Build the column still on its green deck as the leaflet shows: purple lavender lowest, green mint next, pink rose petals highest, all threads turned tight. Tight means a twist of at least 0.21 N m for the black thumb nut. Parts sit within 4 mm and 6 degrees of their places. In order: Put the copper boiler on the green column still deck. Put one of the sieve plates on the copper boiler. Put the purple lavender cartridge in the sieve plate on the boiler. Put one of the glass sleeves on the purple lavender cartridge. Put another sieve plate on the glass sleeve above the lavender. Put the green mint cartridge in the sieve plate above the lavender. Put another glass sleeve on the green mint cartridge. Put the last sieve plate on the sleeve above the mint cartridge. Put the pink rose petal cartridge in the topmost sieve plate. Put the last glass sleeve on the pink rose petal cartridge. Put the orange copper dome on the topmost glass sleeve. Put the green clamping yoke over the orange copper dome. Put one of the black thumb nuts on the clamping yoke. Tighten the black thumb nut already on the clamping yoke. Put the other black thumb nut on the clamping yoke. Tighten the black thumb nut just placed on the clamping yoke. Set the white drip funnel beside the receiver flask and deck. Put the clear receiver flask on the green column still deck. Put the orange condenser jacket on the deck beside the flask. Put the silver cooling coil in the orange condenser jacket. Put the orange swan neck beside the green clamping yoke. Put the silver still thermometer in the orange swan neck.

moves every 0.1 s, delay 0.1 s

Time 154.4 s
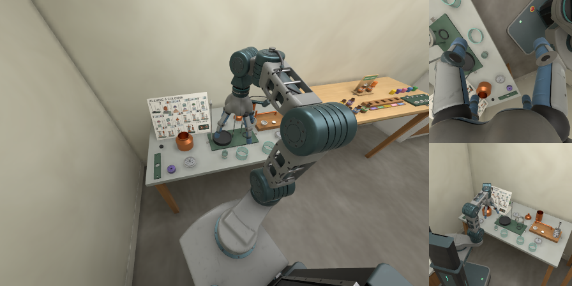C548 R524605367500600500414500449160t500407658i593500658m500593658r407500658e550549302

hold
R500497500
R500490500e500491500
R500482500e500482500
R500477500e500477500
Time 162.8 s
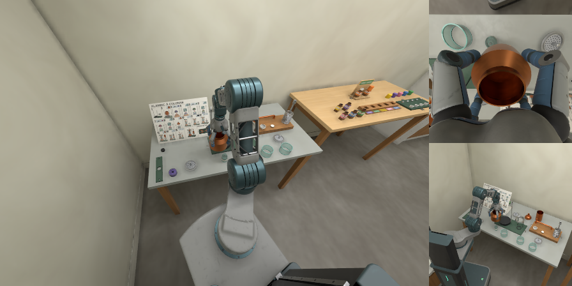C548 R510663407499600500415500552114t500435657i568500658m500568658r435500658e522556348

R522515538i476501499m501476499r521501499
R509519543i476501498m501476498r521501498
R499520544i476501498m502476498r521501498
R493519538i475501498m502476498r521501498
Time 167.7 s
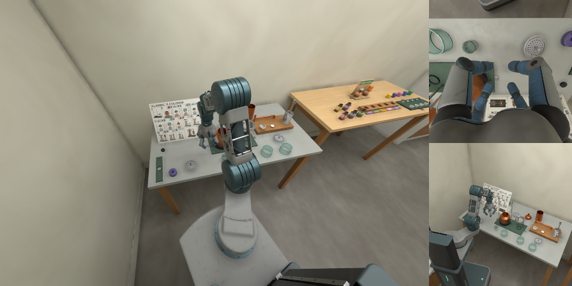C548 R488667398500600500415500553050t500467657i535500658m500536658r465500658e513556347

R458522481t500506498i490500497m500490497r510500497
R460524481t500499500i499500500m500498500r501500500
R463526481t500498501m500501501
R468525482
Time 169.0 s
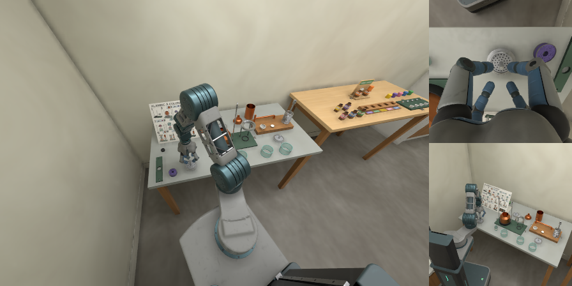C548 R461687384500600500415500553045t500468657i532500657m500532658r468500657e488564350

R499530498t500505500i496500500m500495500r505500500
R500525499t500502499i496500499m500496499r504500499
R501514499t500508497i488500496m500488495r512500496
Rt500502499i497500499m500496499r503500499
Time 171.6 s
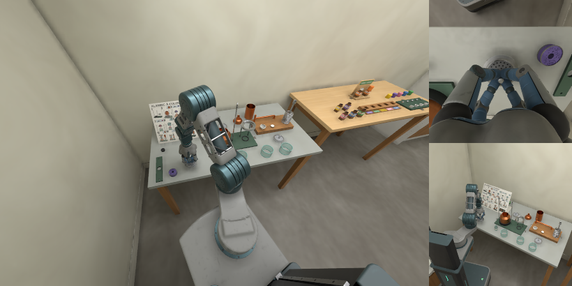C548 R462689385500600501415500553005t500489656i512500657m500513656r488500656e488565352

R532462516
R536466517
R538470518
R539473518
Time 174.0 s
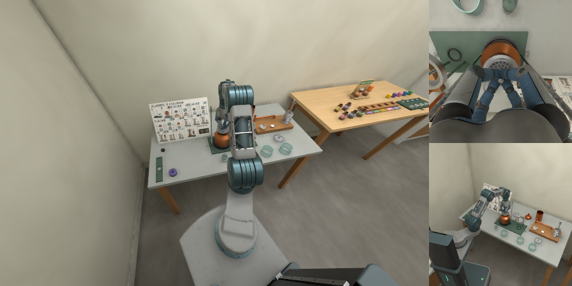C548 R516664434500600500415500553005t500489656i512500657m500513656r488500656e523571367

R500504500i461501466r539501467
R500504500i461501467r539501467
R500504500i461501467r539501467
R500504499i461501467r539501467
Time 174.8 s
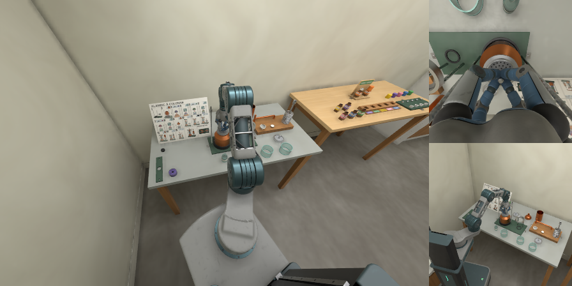C548 R516667434500600500415500553005t500489656i512500657m500513656r488500656e523572368

Ri461502467r539502467
Ri461502467r539502467
Rt500515491i478501486m500477485r522501486
R500500500t500500501i499500500m500499500r499500500
Rt500498500i502500500m500502500r498500500
Rt500496500i504500500m500504500r496500500
Rt500489499i510500499m500510499r490500499
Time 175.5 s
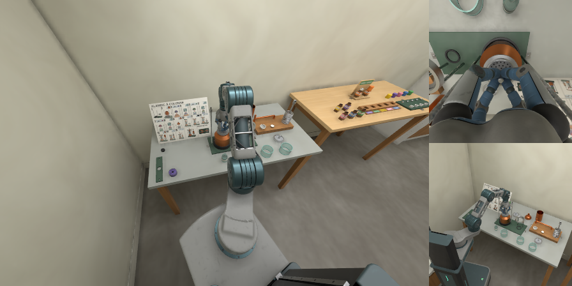C548 R516667434500600500415500553010t500487657i514500657m500515657r485500657e523572368

Rt500488500i511500500m500512500r489500500
Rt500492500i508500500m500507500r493500500
Rt500497501m500502501r497500501
R500494500t500489501i512500501m500511501r488500501
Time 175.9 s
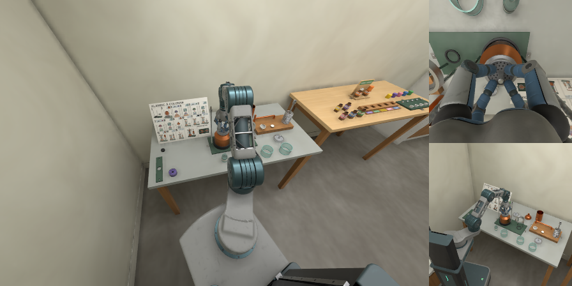C548 R516667434500600500415500553031t500475657i524500657m500525657r476500657e523572368

R500483500t500477501i523500501m500523501r476500501
R501477497t500476500i525500500m500525500r475500500
R502479493
R504482484
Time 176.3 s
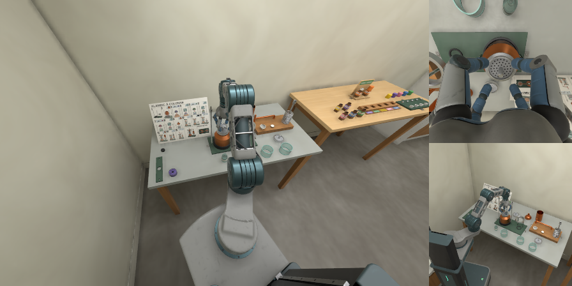C548 R516659433500600501415500553079t500451658i548500658m500548658r452500658e523569365

R505482471
R502483460t500499500
R495485454
R484490454
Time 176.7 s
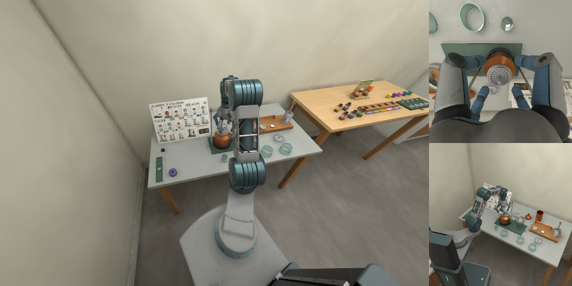C548 R517653420500600501415499553084t500449658i552500657m500551658r449500657e525561356

R473495458
R463501464
R457506471
R454509476
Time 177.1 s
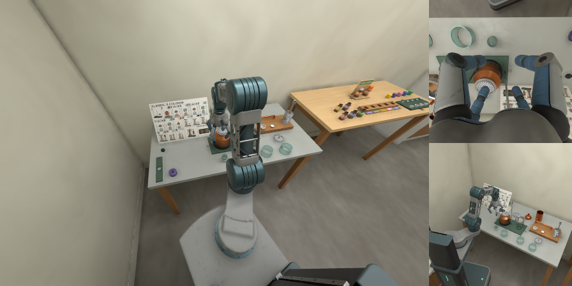C548 R505652403500600501415500553084t500449658i552500657m500552658r449500657e522553341

R453511479
R452513482
R453515483e478504504
R453516484
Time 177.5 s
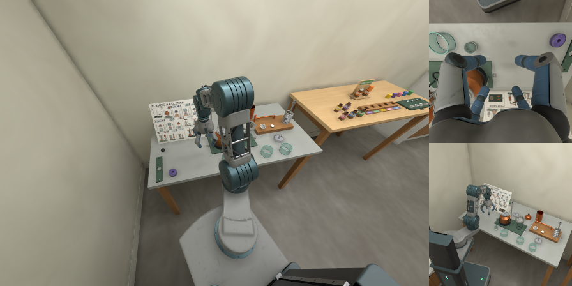C548 R485657394500600500415500553084t500449658i552500657m500552658r449500657e513553339

R454517484
R454519483
R455521483
R457522482
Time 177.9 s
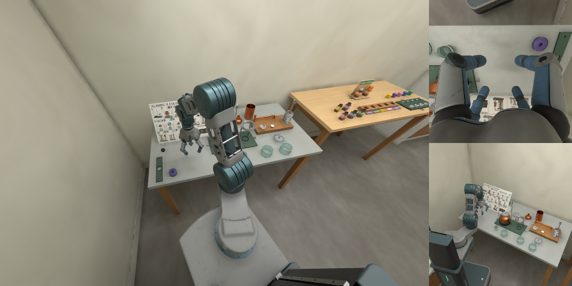C548 R465665387501600500415500553084t500449658i552500657m500552658r449500657e501555341

R458524481
R460526479
R462528479
R465528479
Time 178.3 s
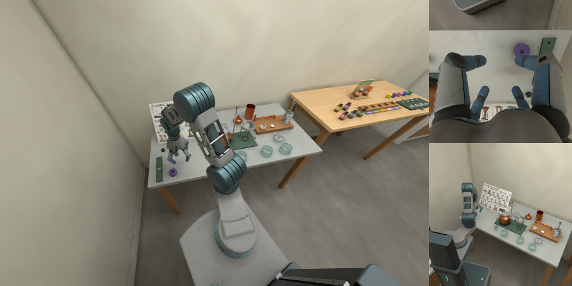C548 R445677378501600500415501553084t500449658i552500657m500552658r449500657e482561343

R468529480
R474526482
R482522487
R490514493
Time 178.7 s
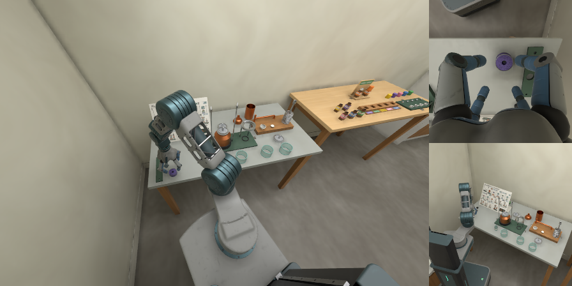C548 R434687371501600500415500553084t500449658i552500657m500552658r449500657e472566343

R497506497
hold
hold
hold
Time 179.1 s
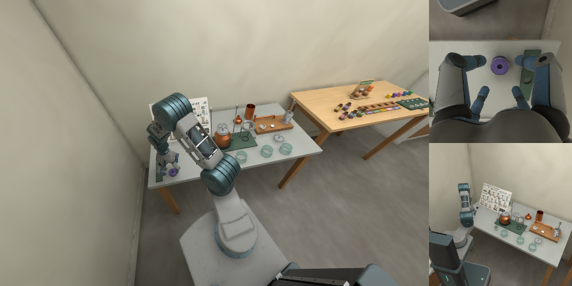C548 R433690369500600500415500553084t500449658i552500657m500552658r449500657e468568343

R501514500t500505500i495500500m500495500r505500500
R502527499
R501531499t500505500i495500500m500495500r505500500
R501525500t500503499i495500499m500495499r505500499
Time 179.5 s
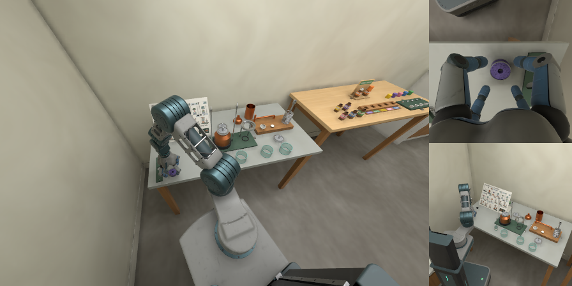C548 R433698369500600500415500553076t500453658i548500657m500548658r452500657e466571345

R501514500t500509498i487500497m500487497r513500497
Rt500501500i499500500m500499500r501500500
R500500500t500498501r497500501
hold
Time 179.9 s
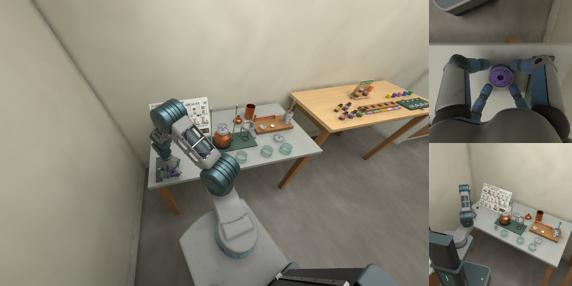C548 R433703369500600500415500553065t500458657i541500656m500541656r459500656e463576347

Rt500506501i495500501m500495501r505500501
Rt500512500i489500500m500489500r511500500
Rt500513500i488500500m500488500r512500500
Rt500506500i495500500m500495500r505500500
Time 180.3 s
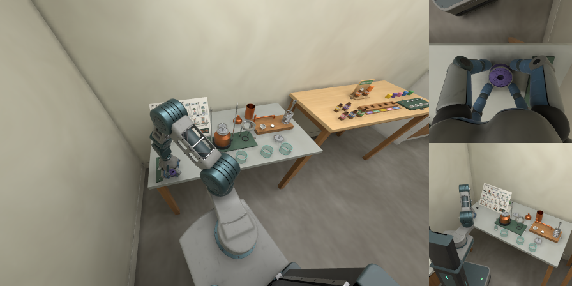C548 R433703369500600500415500553054t500464658i537500657m500537658r463500657e463576347

Rt500504500i495500500m500495500r505500500
Rt500505498i495500498m500494498r505500498
Rt500511496i486500495m500485495r514500495
Rt500514494i480500492m500479491r520500492
R500498500t500512495i483500493m500481492r517500493
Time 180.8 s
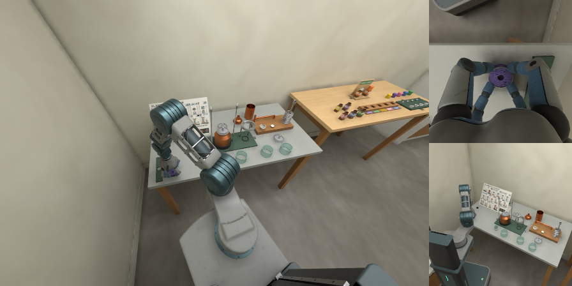C548 R433703369500600500415500553044t500470657i532500657m500532657r469500657e463576347

R501486501t500511496i484500494m500483493r516500494
R504472504i485500494r515500494
R513461510
R521457516499500500500t500510496
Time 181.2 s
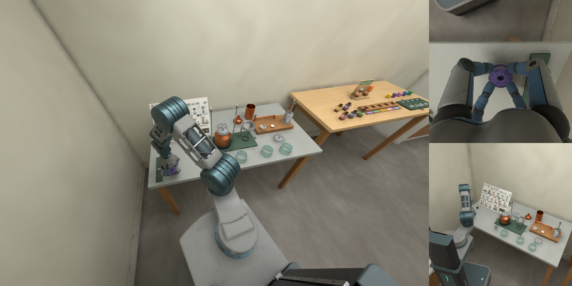C548 R434697370500600500415500553043t500470657i531500657m500532657r469500657e466572346

R529460521
R535465524
R539468525
R541471524
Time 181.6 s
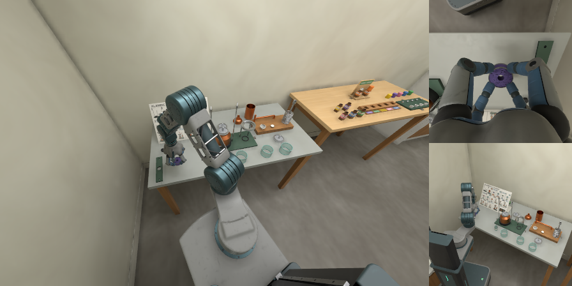C548 R445680378500600500415500553043t500470657i531500657m500532657r469500657e481562344

R543473523
R544475522
R545476520
R546477519
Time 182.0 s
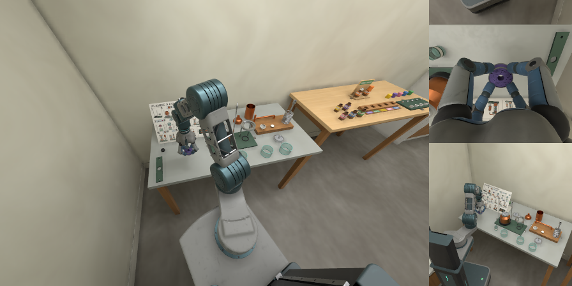C548 R466667389500600500415500553043t500470657i531500657m500532657r469500657e501556343

R547477518
R548478518
R549480518e531497498
R548481519
